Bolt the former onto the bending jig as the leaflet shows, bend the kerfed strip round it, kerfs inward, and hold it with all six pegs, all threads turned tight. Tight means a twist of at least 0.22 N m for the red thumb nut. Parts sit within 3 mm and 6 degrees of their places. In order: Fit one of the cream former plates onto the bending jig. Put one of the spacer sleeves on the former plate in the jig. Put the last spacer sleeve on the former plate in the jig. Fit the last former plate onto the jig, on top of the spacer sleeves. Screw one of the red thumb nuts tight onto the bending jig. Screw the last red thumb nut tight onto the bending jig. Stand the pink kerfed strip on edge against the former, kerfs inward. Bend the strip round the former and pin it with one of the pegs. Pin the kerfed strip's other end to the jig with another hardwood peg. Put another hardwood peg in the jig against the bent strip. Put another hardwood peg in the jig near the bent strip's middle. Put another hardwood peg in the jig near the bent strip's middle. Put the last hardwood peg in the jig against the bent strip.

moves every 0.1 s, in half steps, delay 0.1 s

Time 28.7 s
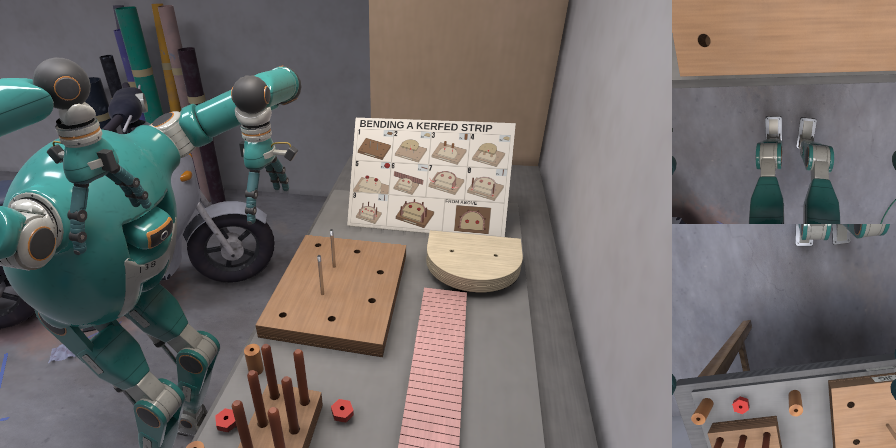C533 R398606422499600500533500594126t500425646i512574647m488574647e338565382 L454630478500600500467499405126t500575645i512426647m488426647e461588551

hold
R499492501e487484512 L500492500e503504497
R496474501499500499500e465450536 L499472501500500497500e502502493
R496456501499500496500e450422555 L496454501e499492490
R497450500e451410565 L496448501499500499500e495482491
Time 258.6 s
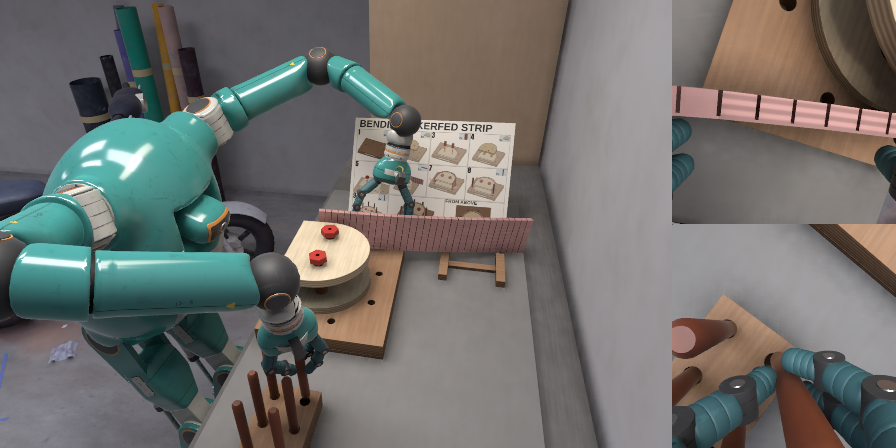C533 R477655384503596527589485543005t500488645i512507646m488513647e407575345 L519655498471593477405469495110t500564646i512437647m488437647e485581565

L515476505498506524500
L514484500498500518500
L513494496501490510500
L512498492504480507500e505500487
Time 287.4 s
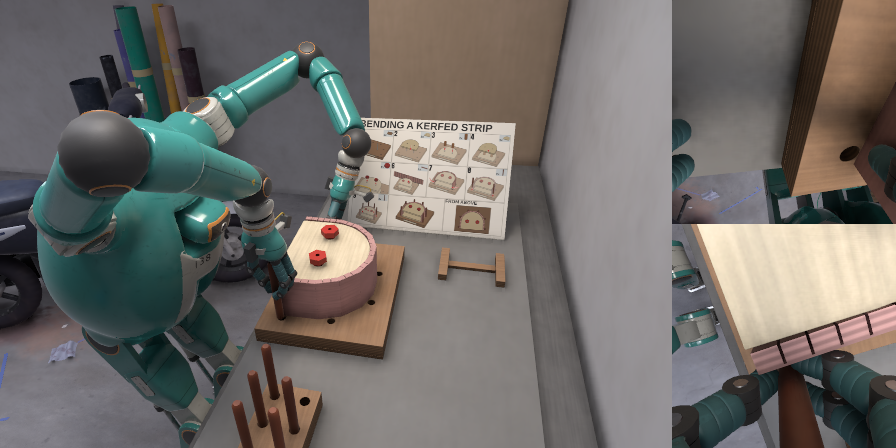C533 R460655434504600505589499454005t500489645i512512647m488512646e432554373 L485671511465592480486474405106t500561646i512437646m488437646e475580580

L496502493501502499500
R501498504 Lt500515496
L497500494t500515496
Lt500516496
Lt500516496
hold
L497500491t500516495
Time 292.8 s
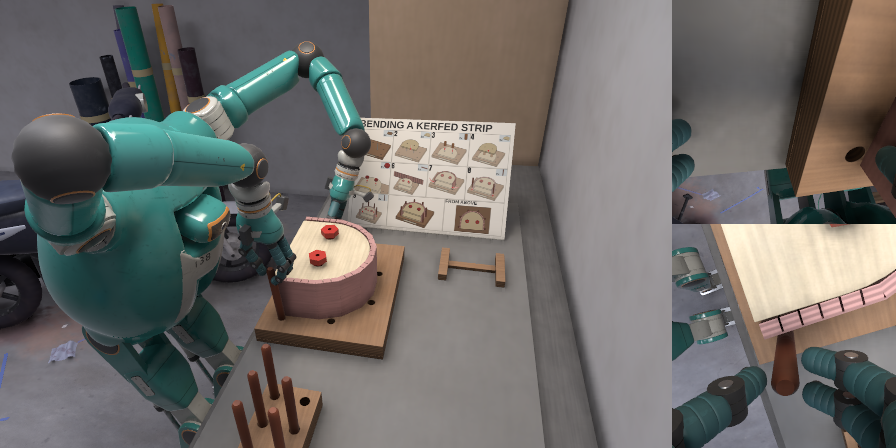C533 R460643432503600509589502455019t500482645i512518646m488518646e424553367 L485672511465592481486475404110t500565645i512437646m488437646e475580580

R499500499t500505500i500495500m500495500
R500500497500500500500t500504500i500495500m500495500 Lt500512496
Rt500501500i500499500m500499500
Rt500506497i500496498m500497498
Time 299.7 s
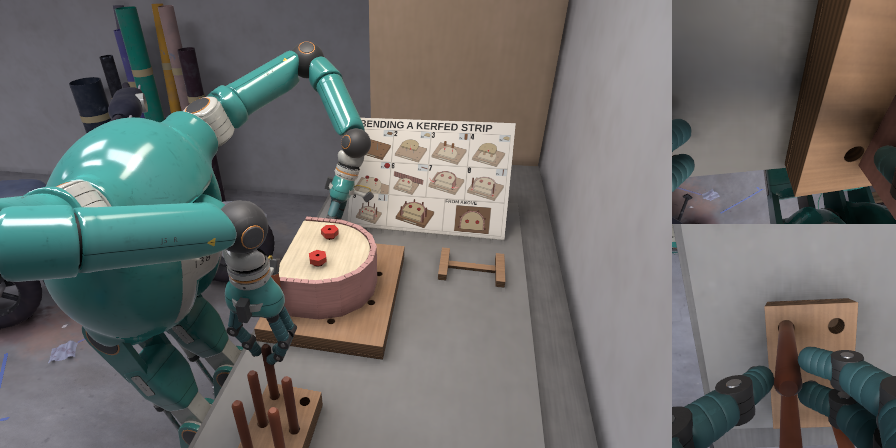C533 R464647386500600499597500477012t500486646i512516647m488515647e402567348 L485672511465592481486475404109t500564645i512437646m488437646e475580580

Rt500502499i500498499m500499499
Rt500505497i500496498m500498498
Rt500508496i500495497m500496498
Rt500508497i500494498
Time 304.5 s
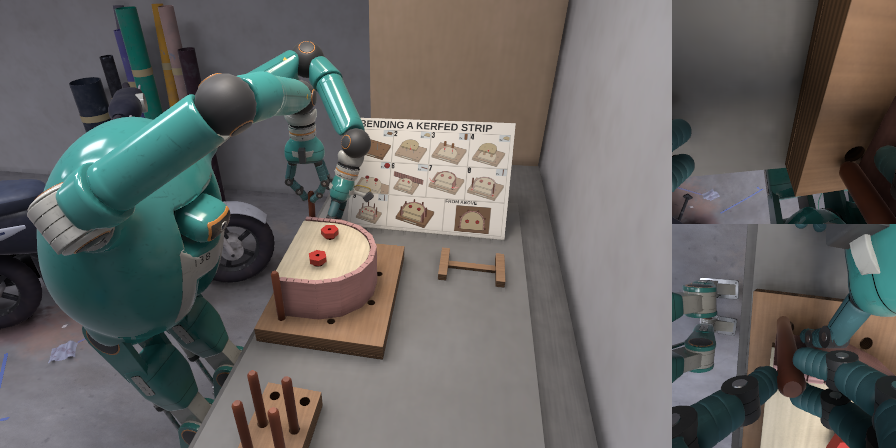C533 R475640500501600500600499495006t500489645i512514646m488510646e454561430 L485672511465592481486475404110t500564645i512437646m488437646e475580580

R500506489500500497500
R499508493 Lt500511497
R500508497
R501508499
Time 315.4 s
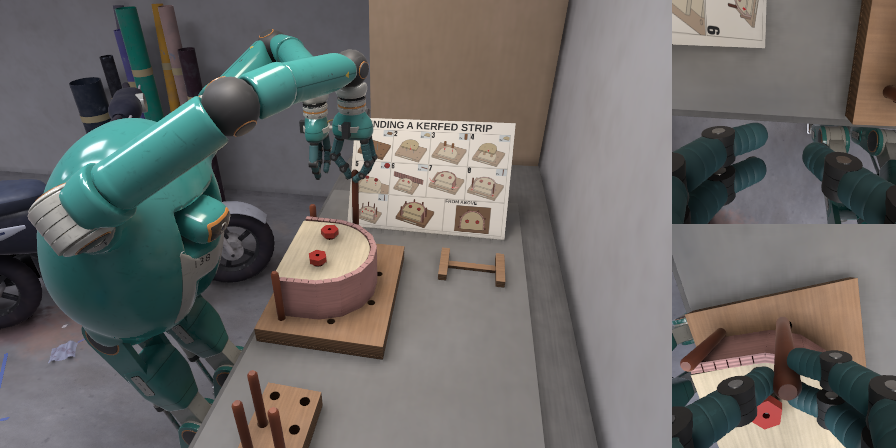C533 R502628495500600500593500463005t500487645i512510646m488508646e454564438 L481638530499600501476501403021t500520646i512482647m488482647e451575598

R493558484500502500500
R495542489
R497522494e500498494
L500500500
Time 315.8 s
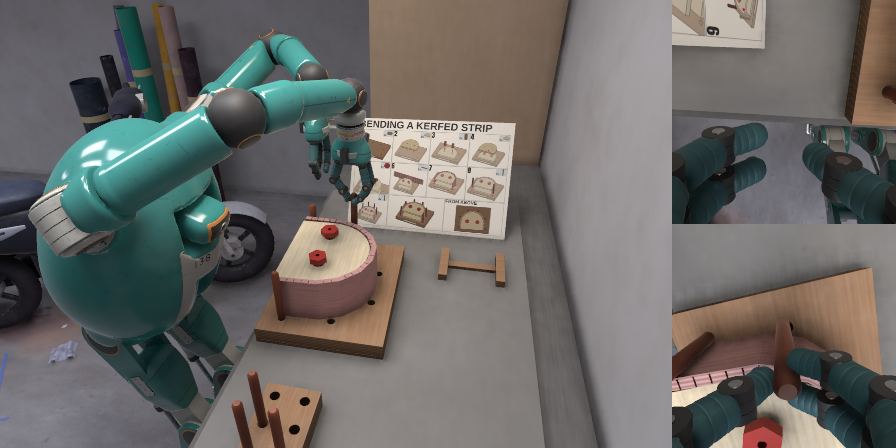C533 R501640492500600500592500461005t500487645i512510646m488508646e457567433 L481638530499600501476501403021t500520646i512482647m488482647e451574598

R500498500
hold
hold
hold
R499500499499500499500
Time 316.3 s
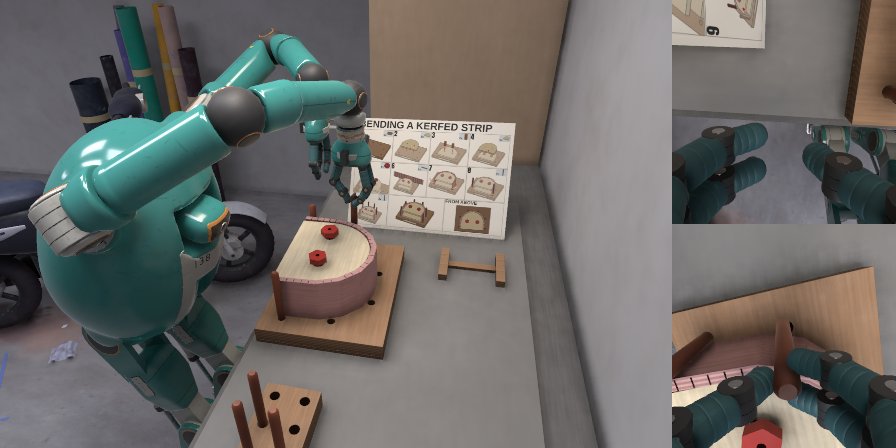C533 R501640492500600500592500461005t500487645i512510646m488508646e456566433 L481638530499600501476501403021t500520646i512482647m488482647e451574598

R497504494497500497500
R499506493497500497500
R499508493497500497500
R500508494
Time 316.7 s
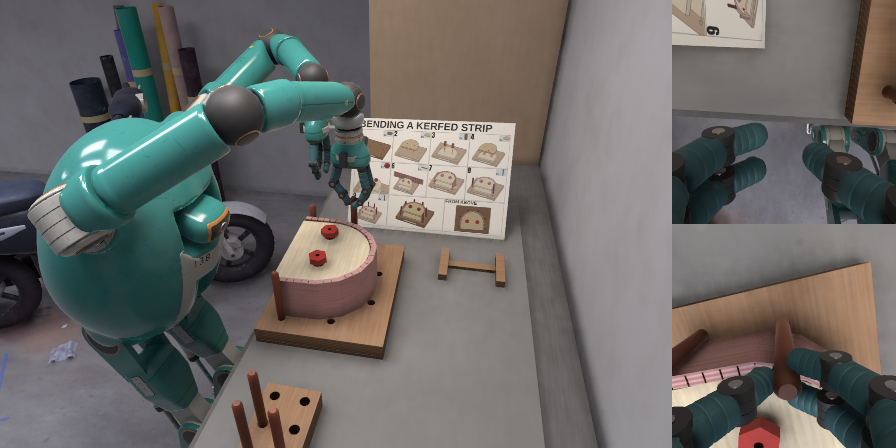C533 R501641491502600498592498461005t500487645i512510646m488508646e456566432 L481638530499600501476501403021t500520646i512482647m488482647e451574598

R500508497
R500508500
R500508500
R500508500
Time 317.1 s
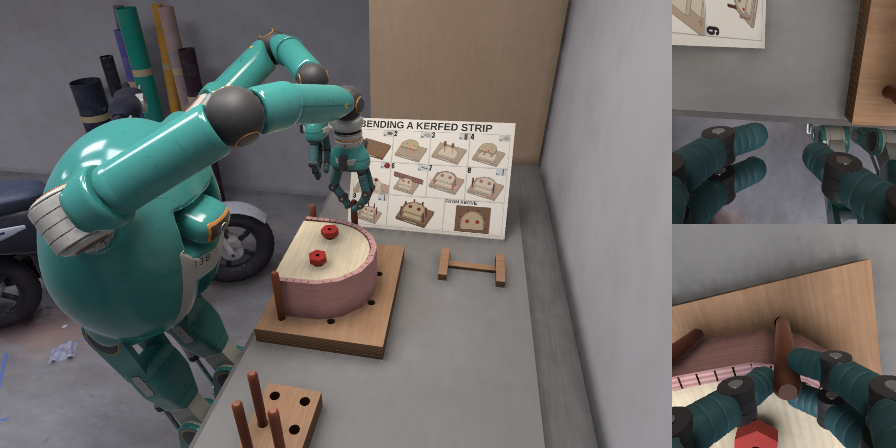C533 R501642490502600498592497461005t500487645i512510646m488508646e456566432 L481638530499600501476501403021t500520646i512482647m488482647e451574598

R500506500
hold
hold
hold
R500508500t500509497i500491497m500494498
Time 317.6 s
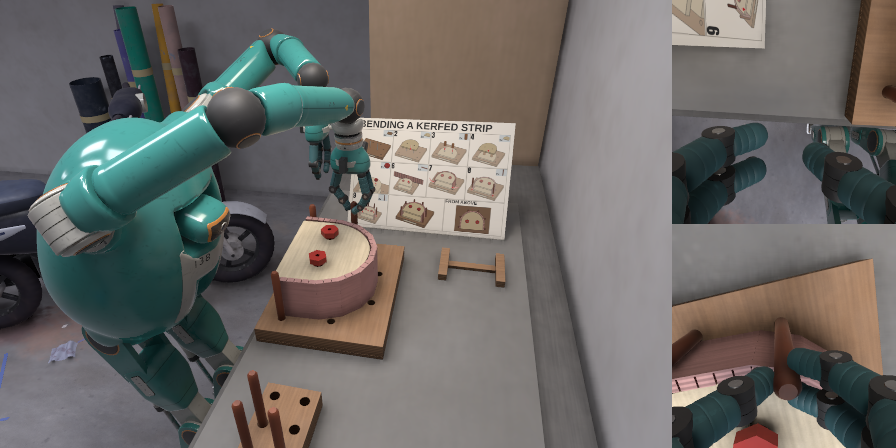C533 R501643490502600498592497461005t500487645i512510646m488508646e457566432 L481638530499600501476501403021t500520646i512482647m488482647e451574598

R500516500t500510496m500493497
R500520500i500490496
R500520500
R499518501
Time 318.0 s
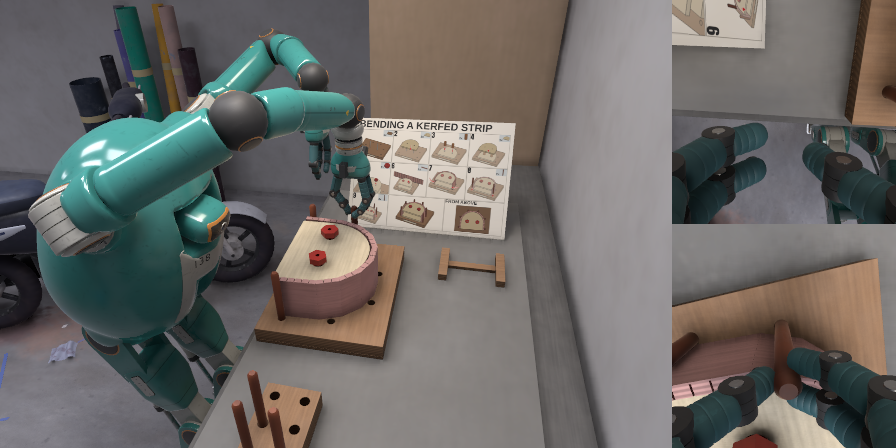C533 R501647490502600498592497461004t500488645i512510646m488508646e457568432 L481638530499600501476501403021t500520646i512482647m488482647e451574598

R500512500
R500506500t500508497i500491497m500494498
hold
hold
R500502500500502500500t500504498i500496498m500497499
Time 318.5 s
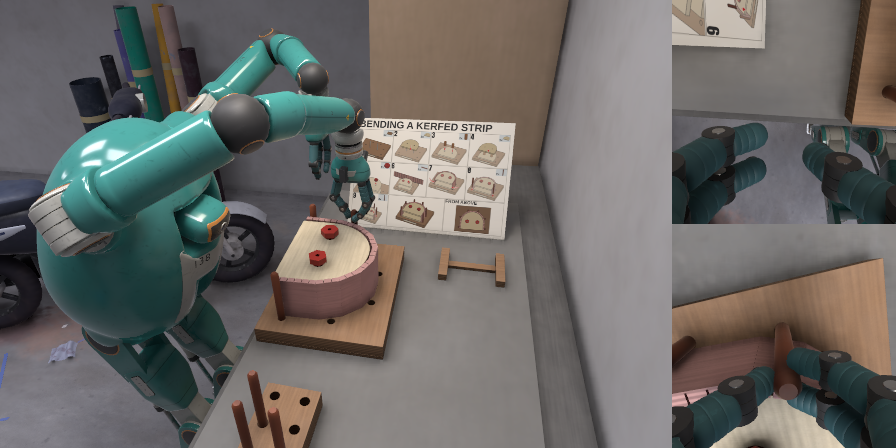C533 R501649491502600498592497461004t500487645i512510646m488508646e458569432 L481638530499600501476501403021t500520646i512482647m488482647e451574598

Rt500501500i500500499m500500499
Rt500499500i500502500m500502500
R501498499t500497500i500503500m500503500
R501482499500498500500t500496500i500503500m500504500
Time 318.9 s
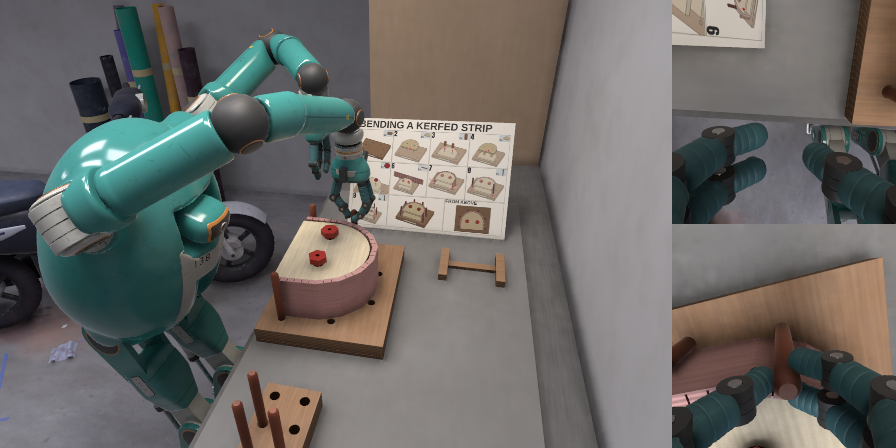C533 R501649491502600498592497461007t500486645i512512646m488509646e458569432 L481638530499600501476501403021t500520646i512482647m488482647e451574598

R500464497t500492500i500509500m500511500
R493460484500502500500t500487500i500514500m500516500
R485466467500504500500t500490500e488466470
R478480441500506500500e482456446
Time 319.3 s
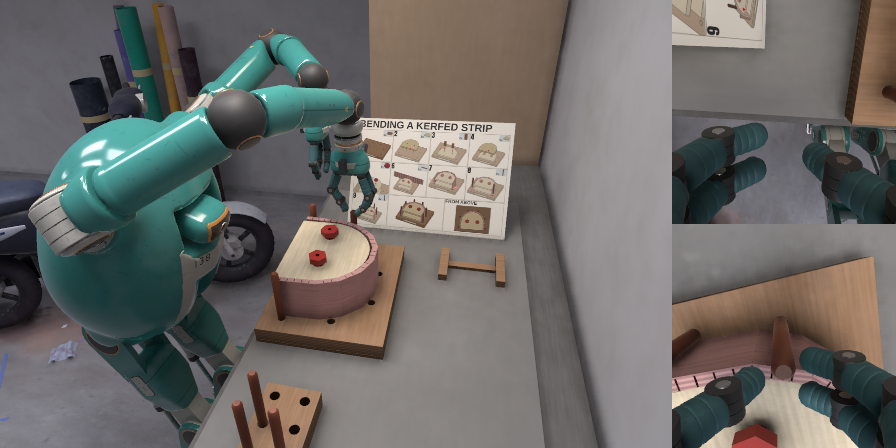C533 R500643489502600498592497461025t500478645i512520647m488519646e457566430 L481638530499600501476501403021t500520646i512482647m488482647e451574598

R471494417500506500500
R467500404501508501500
R465498401501510501500
R463500400501510501500e466472411
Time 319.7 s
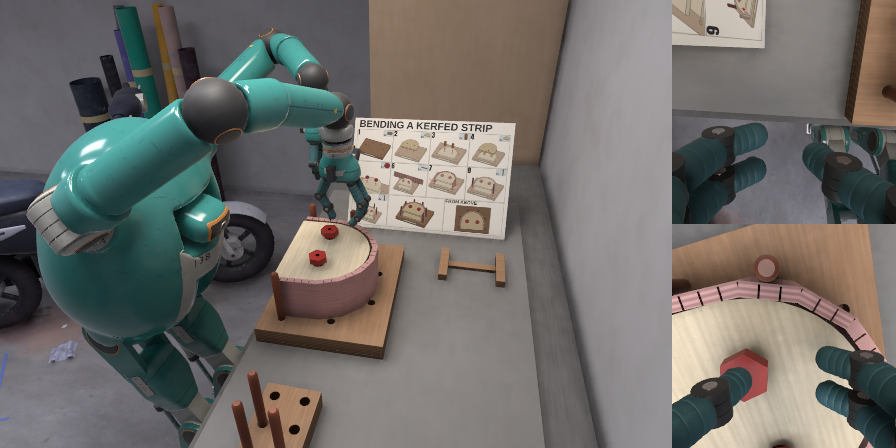C533 R495640473502600498590497456038t500472645i512527647m488527646e453558414 L481638530499600501476501403021t500520646i512482647m488482647e451574598

R462500398500508503500e461476415
R462500398499508501500e458482418
R465498399500508500500e451486414
R463502400500508503500e451496417
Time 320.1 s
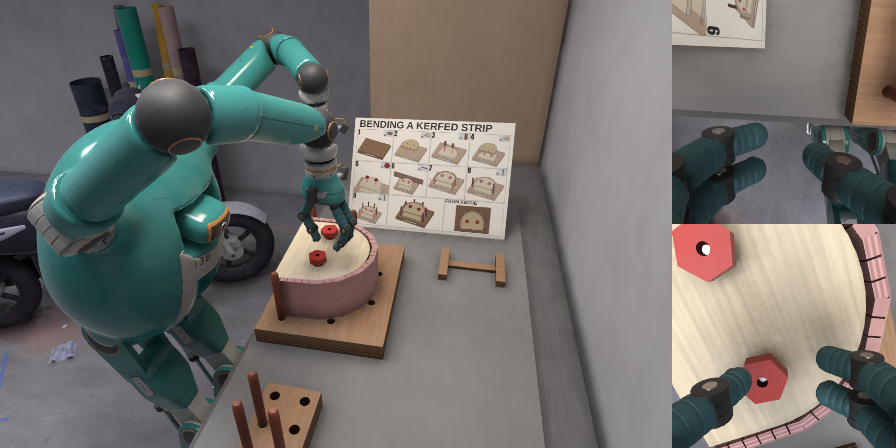C533 R487640450502600499587497450038t500472645i512527647m488527646e444552394 L481638530500600501476501403021t500520646i512482647m488482647e451574598

R463498400499510501500e446498419
R463500400499510501500e439500420
R465500399501508501500e436508423
R463502400500508503500e433514426
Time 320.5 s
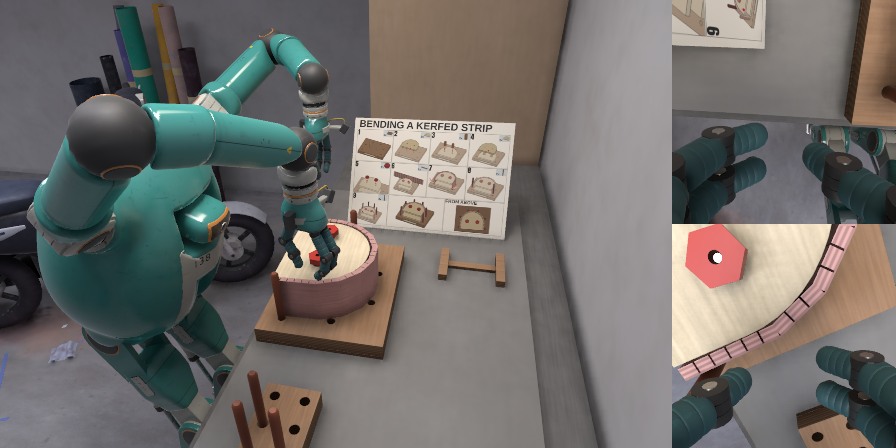C533 R479640428502600499583498444038t500472645i512527647m488527646e432551376 L481638530500600501476501403021t500520646i512482647m488482647e451574598

R463498400499508501500e430528423
R463500400499510501500e427540423
R465500399500510500500e423540433
R463502400501508501500
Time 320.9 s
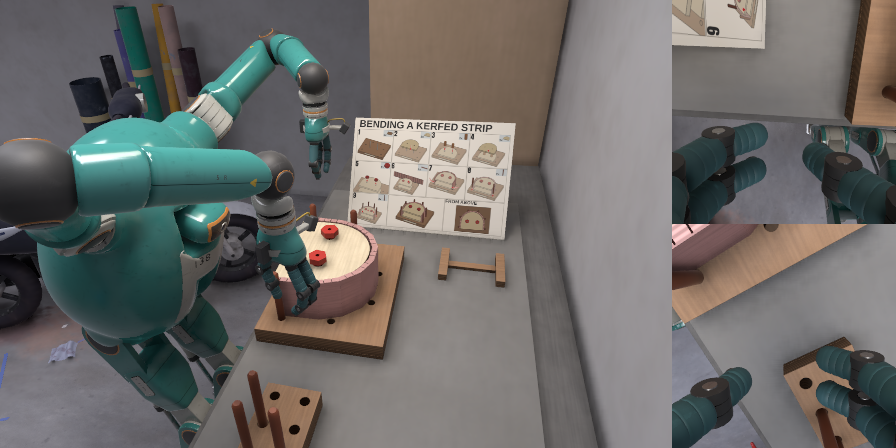C533 R471639405501600499579498439038t500472645i512527647m488527646e416558358 L481638530499600501476501403021t500520646i512482647m488482647e451574598

R465500401499508501500
R467500407499508501500
R471500420499508501500
R478500439499506501500
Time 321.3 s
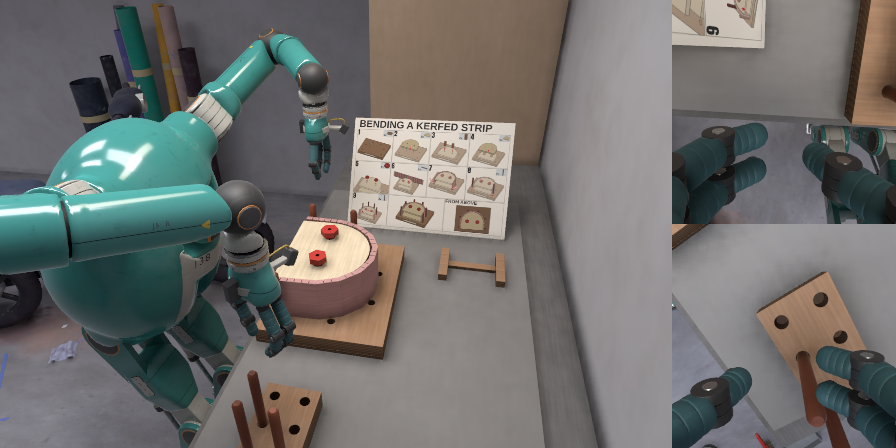C533 R464639383501600500575499434038t500472645i512527647m488527646e398567347 L481638530499600501476501403021t500520646i512482647m488482647e451574598

R484500457
R494500479500502500500
hold
hold
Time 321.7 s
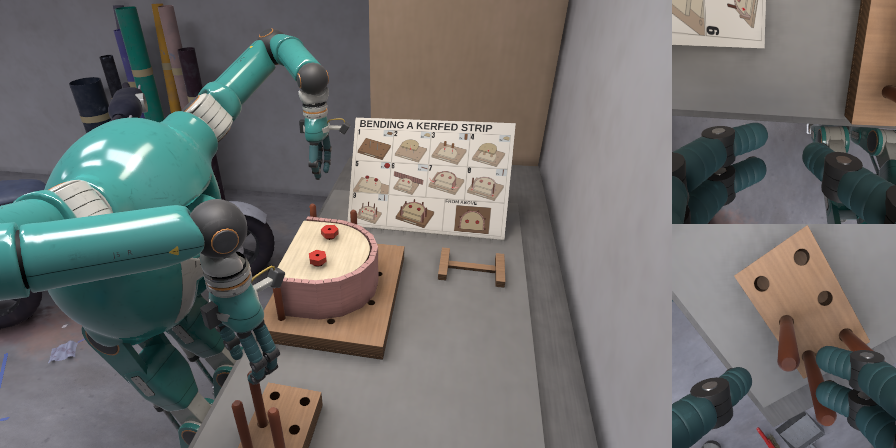C533 R460639373501600499573499432038t500472645i512527647m488527646e391571344 L481638530499600501476501403021t500520646i512482647m488482647e451574598

R500518500499500501500t500503500i500496500m500497500
R500534500t500504500i500495500m500496500
R500538500t500504500i500495500
R501530499t500504500i500495500m500496500
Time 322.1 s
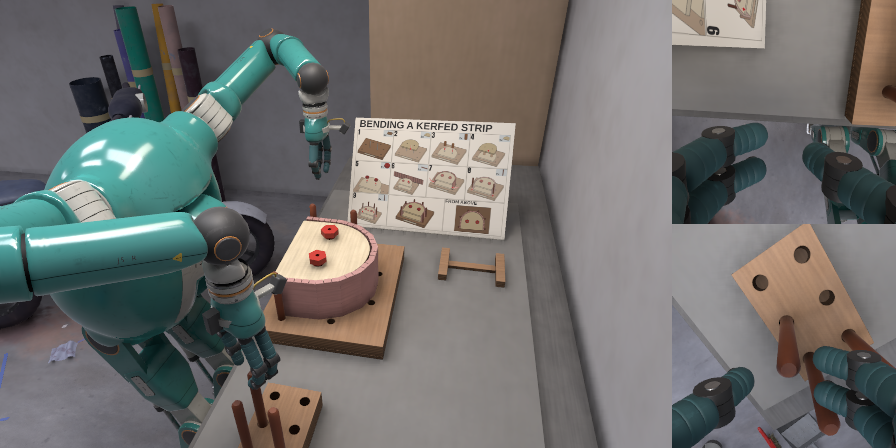C533 R460643373500600499573499431033t500474645i512524646m488525646e392572344 L481638530499600501476501403021t500520646i512482647m488482647e451574598

R500516500t500504500i500495500m500496500
Rt500504500i500495500m500496500
Rt500504500i500495500m500496500
Rt500504500i500495500m500496500
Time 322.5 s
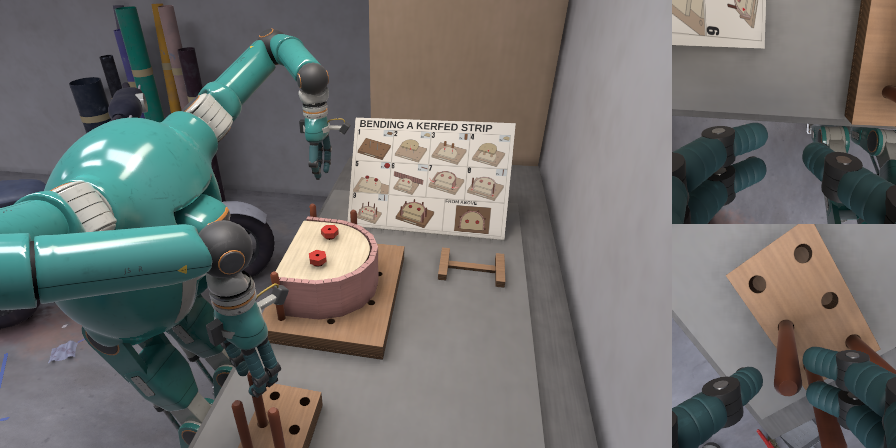C533 R460647373500600499573499431023t500479645i512519647m488520646e393572344 L481638530499600501476501403021t500520646i512482647m488482647e451574598

Rt500504500i500495500m500496500
Rt500504500i500495500m500496500
Rt500504500i500495500m500496500
Rt500504500m500496500
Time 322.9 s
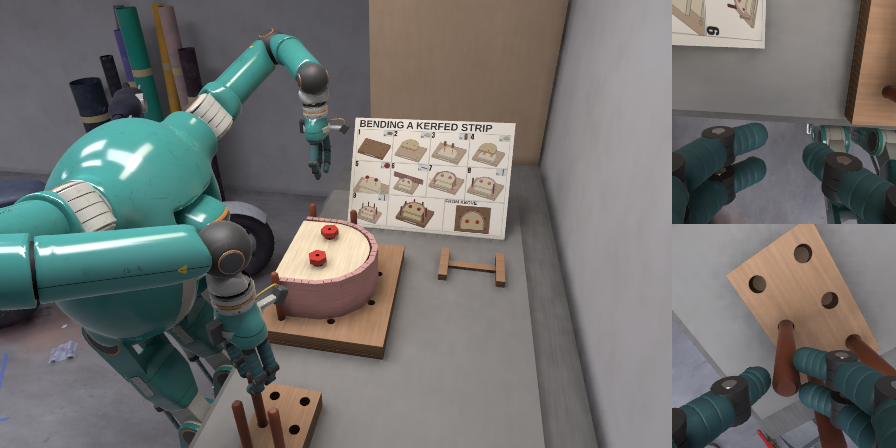C533 R460647373500600499573499431013t500484645i512513647m488516646e393572344 L481638530499600501476501403021t500520646i512482647m488482647e451574598

Rt500504500m500496500
Rt500499500m500501500
R500502500t500503499i500497499m500498499
Rt500506497i500494498m500495498
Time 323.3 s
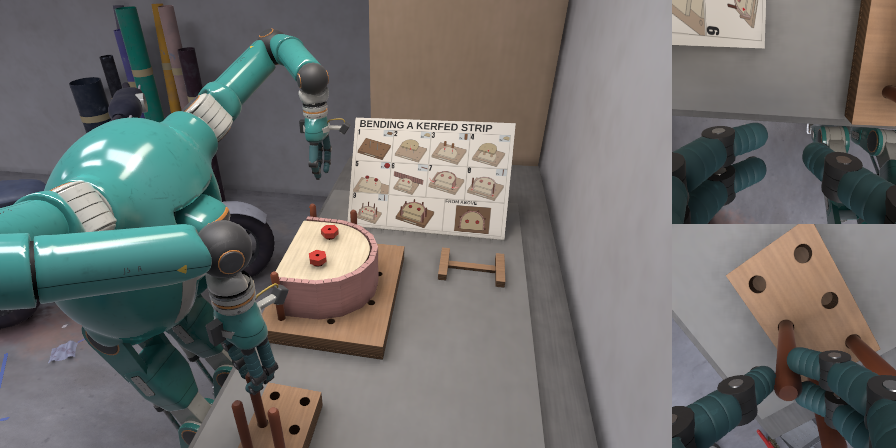C533 R460647373500600499573499431008t500486645i512510647m488514647e393572344 L481638530499600501476501403021t500520646i512482647m488482647e451574598

Rt500508497m500494498
Rt500505498i500497499m500495499
R500490500t500505498
R500472500i500497499m500495498
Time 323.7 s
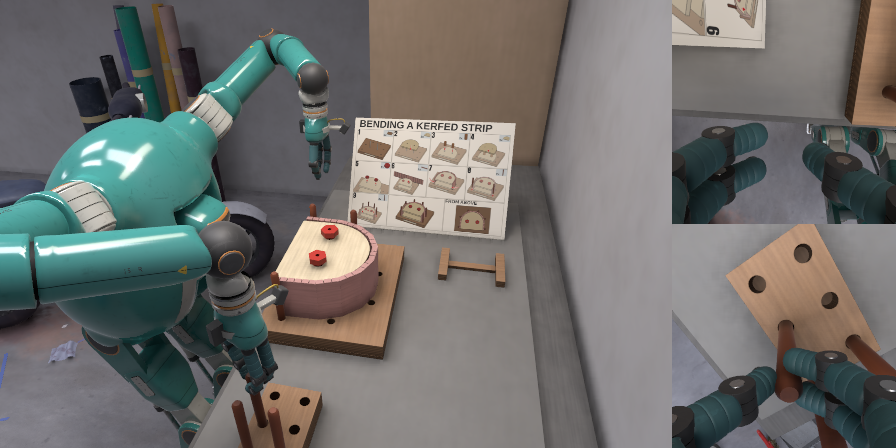C533 R460647373500600499573499431005t500488645i512508646m488513646e393572344 L481638530499600501476501403021t500520646i512482647m488482647e451574598

R503458503
R508450509
R525460521500502500500
R546480537500508500500
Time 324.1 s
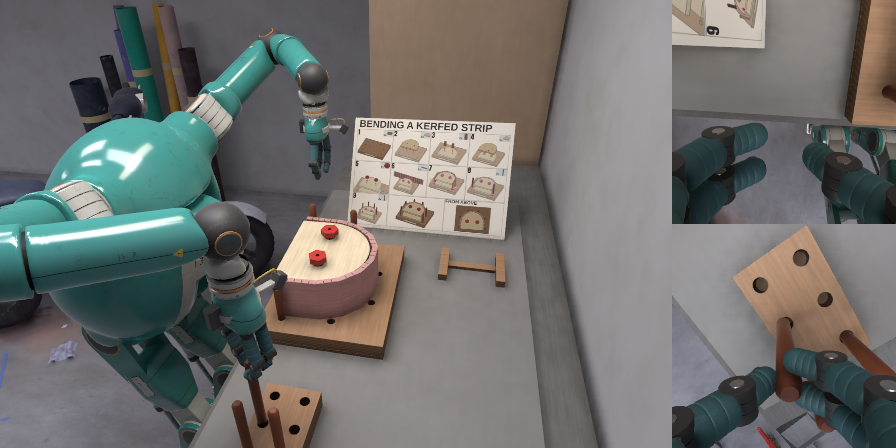C533 R461639374501600499573499431005t500488645i512508646m488513646e392571344 L481638530499600501476501403021t500520646i512482647m488482647e451574598

R564496553500510500500
R576500566500512500500e594464544
R583500570500514500500e598464554
R584498572500514500500
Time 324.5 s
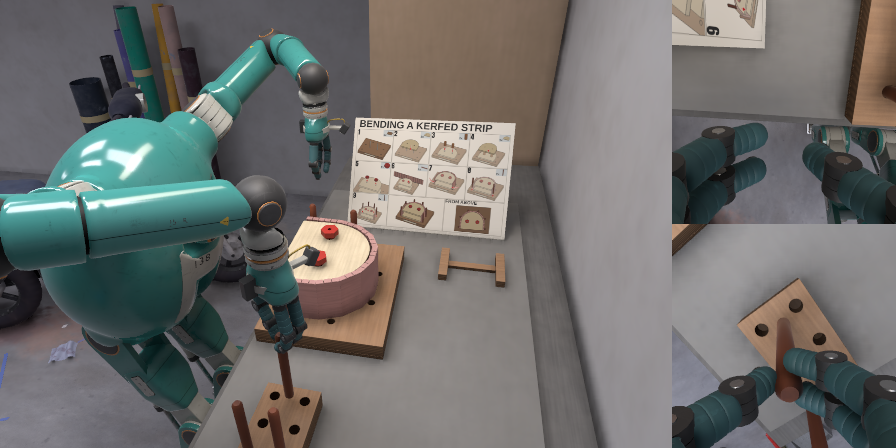C533 R474637385500600499568499426005t500488645i512508646m488513646e408564351 L481638530499600501476501403021t500520646i512482647m488482647e451574598

R583500573500514500500t500506498i500496498m500494498
R583502573501514499500t500507498
R581500574500512497500t500507497i500495498
R577500579500512497500m500493497e574496576
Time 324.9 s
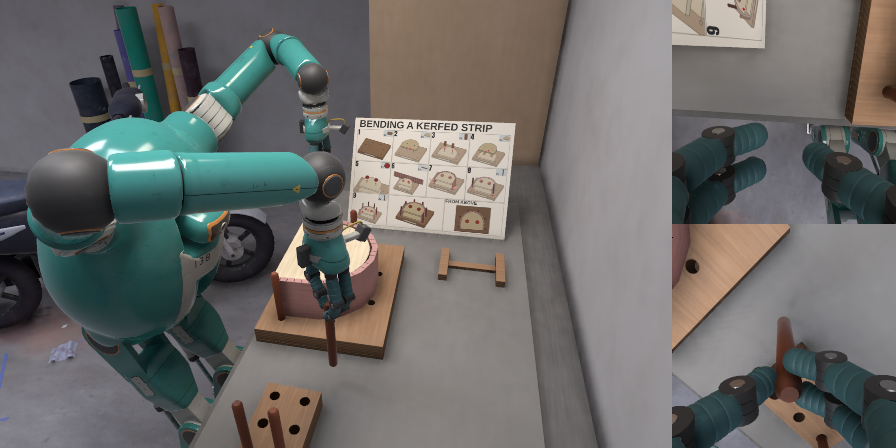C533 R492637401499600499559500420005t500488645i512508646m488513646e429561364 L481638530499600501476501403021t500520646i512482647m488482647e451574598

R573500583501514499500t500508497m500492497
R568498587500514500500
R564500588499514499500t500507498m500493498
R561500591500514497500
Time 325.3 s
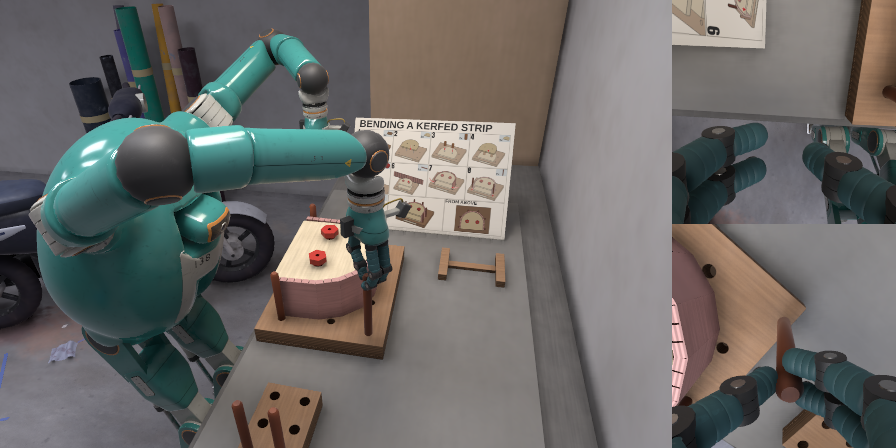C533 R508637420499600499551500414004t500489645i512507646m488513646e445562382 L481638530499600501476501403021t500520646i512482647m488482647e451574598

R554500595501514499500t500507497m500492497e547518593
R542500600500514500500t500504498i500498500m500494498
R530500604500512497500
R514504605500512497500i500498499
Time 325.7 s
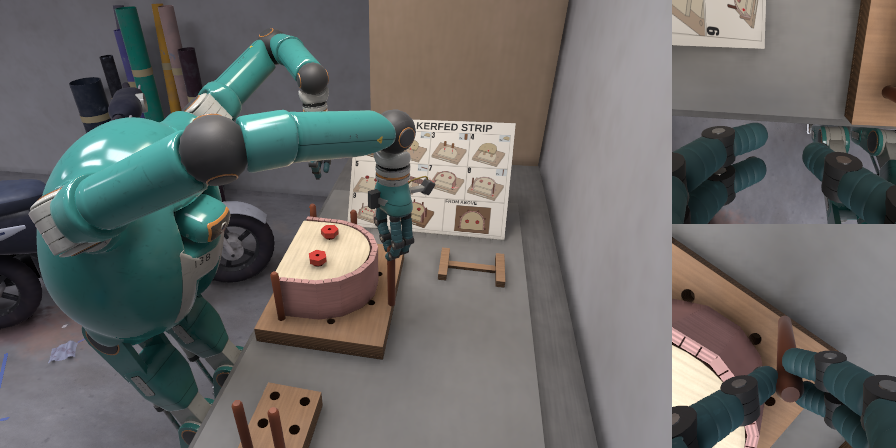C533 R520637441499600499541500409004t500489645i512507646m488513646e456567403 L481638530500600501476501403021t500520646i512482647m488482647e451574598

R500504596501514499500
R486506585500512500500e503502558
R478508564500508500500e496492540
R479508545501506499500
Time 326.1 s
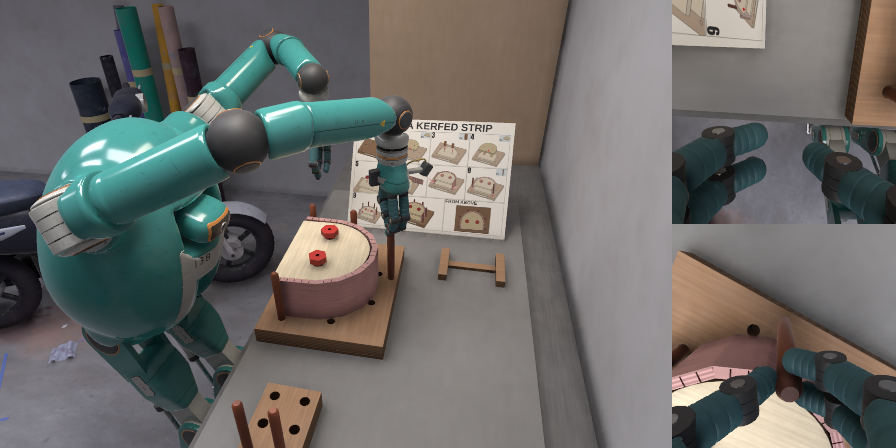C533 R520639462500600500532500405005t500488645i512507646m488513646e459570419 L481638530499600501476501403021t500520646i512482647m488482647e451574598

R485506525501504499500t500506498m500493498
R493502510
hold
R500500500
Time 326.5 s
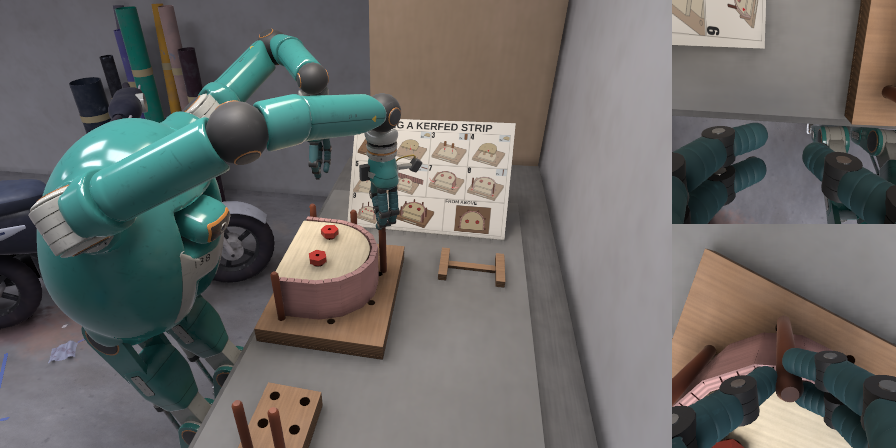C533 R516640469500600500529500404005t500488645i512508646m488513647e459569421 L481638530499600501476501403021t500520646i512482647m488482647e451574598

R500500500
R499502501499500501500
R496504504496500504500
R494506505496500504500t500504498i500498500m500494497
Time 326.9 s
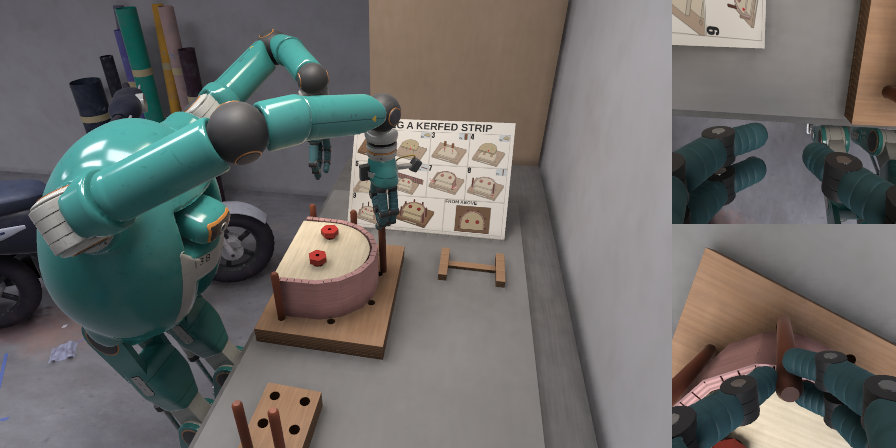C533 R516640469499600499529499404005t500488645i512508646m488513647e459569422 L481638530499600501476501403021t500520646i512482647m488482647e451574598

R493506504496500504500
R494508503
R499508501t500505498
R500508500t500506498m500494498
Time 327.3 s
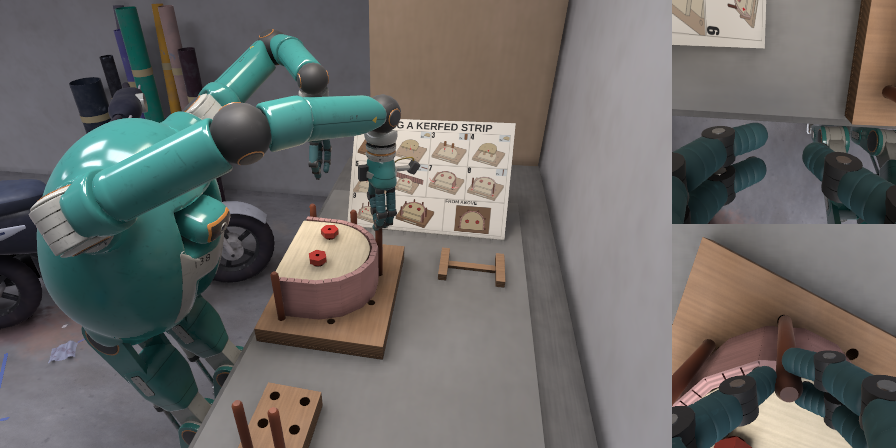C533 R515642470497600497529498404005t500488645i512507646m488513646e459570424 L481638530499600501476501403021t500520646i512482647m488482647e451574598

R500510500
R500508500t500505498
R500500500t500505498
R500494500
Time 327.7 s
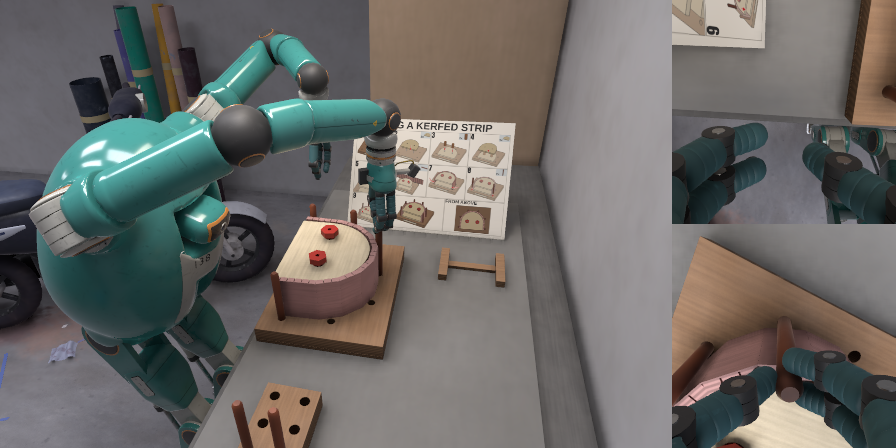C533 R515644470497600497529498404005t500488645i512507647m488513646e460571424 L481638530499600501476501403021t500520646i512482647m488482647e451574598

hold
hold
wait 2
R500508500
R500516500
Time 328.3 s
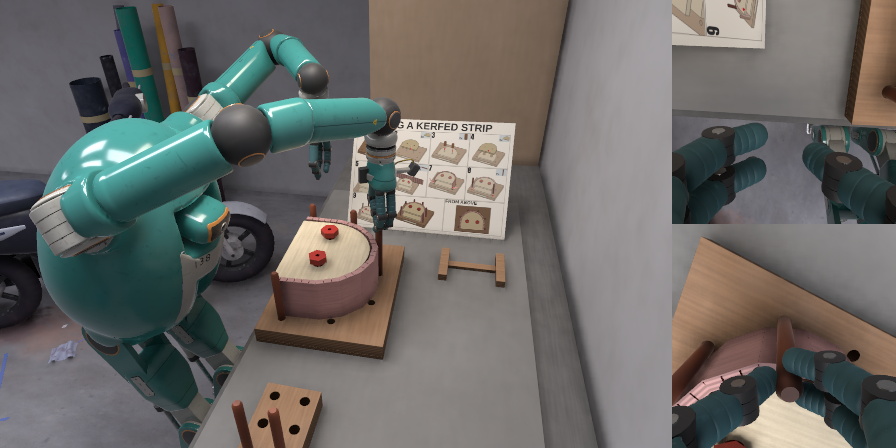C533 R515643470497600497529498404005t500488645i512507647m488513646e460571424 L481638530499600501476501403021t500520646i512482647m488482647e451574598

R500522500
R500524500
R500522500
R500516500
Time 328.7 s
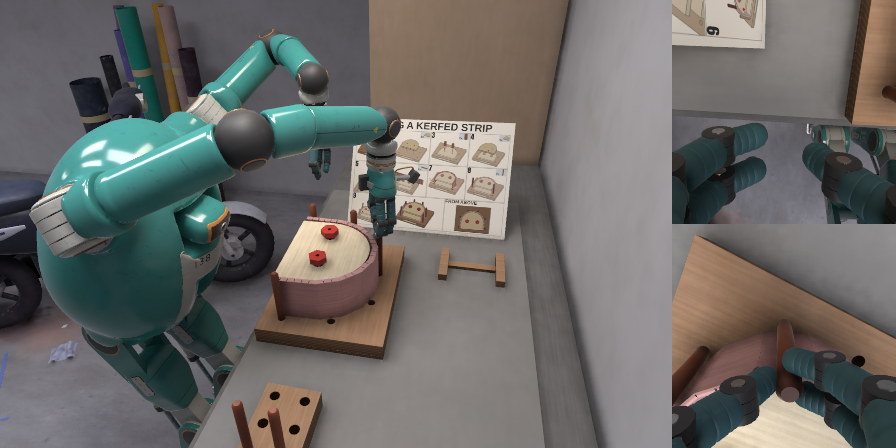C533 R515648470497600497529498404005t500488645i512507647m488513646e460573424 L481638530499600501476501403021t500520646i512482647m488482647e451574598

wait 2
Rt500506498i500497499m500493497
Rm500492497
Rt500505498i500498499m500494498
Rt500502500i500499500m500498500
Rt500499500i500501500m500501500
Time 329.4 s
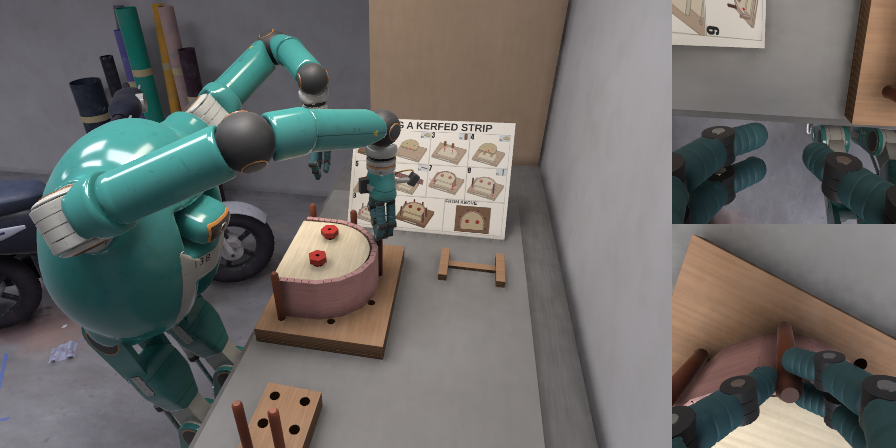C533 R515649470497600497530498404004t500488645i512507646m488513646e461573424 L481638530499600501476501403021t500520646i512482647m488482647e451574598

Rt500498500i500503500m500502500
R500500500t500497500i500504500m500504500
R500484500t500496500i500505500m500504500
R499466499t500488500i500517500m500512500
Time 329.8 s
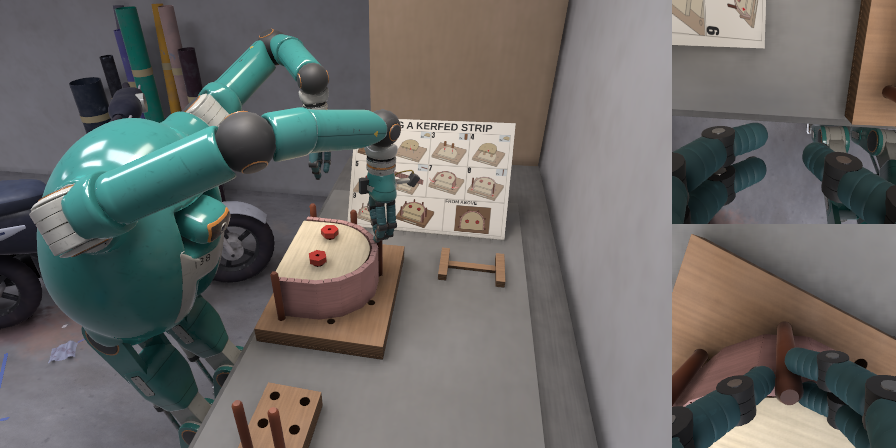C533 R515649470497600497530498404009t500486645i512510646m488515646e461574424 L481638530499600501476501403021t500520646i512482647m488482647e451575598

R493460484t500488500i500516500
R485468464t500491500
R476482440e482460443
R470494421t500498500
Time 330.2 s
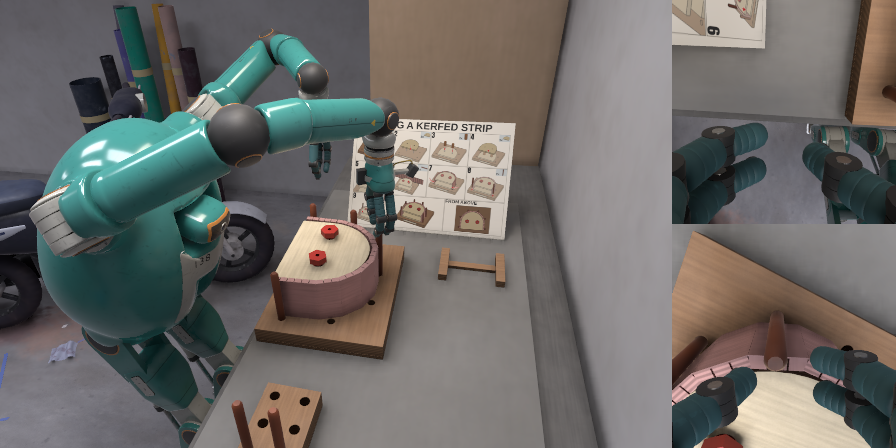C533 R513642466497600497530498404034t500474645i512525647m488526647e459569419 L481638530499600501476501403021t500520646i512482647m488482647e451574598

R463498408
R460500403
R460500403501500499500e459472413
R460500403
